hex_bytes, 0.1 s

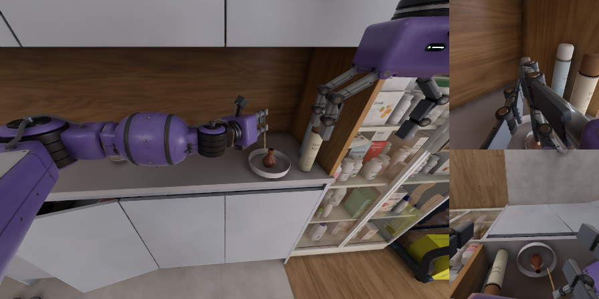R 251 137 252, 0 100 0, -98 0 18, 128. L 132 215 499, 66 11 75, 75 -24 -62, 4. Camera 436, 0 56 83, 100 0 0

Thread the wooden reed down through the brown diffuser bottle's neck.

80080080080080080000182486F84B7348348C7FFF
